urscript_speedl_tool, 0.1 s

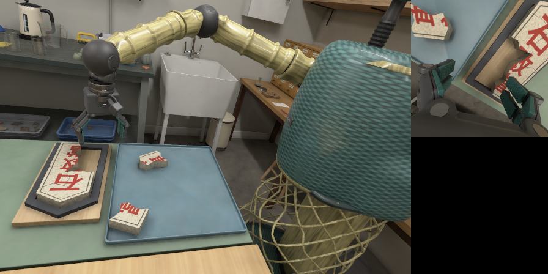R -233 395 589, -1 100 0, -84 -1 -55, 101. Camera 1306, 10 49 87, 98 -21 0

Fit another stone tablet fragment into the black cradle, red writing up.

speedl(in_tool([0.129, -0.199, -0.001, 0.00, 0.05, -0.91]), a=5)
rq_move(3)
